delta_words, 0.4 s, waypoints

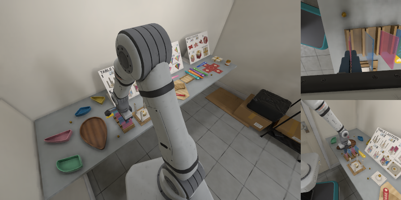R -154 636 410, 0 100 0, -62 0 78, 3. Base. Head -14 47. Camera 736, 0 73 68, 100 0 0

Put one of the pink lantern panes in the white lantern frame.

R up 54 ccw 2 open 1
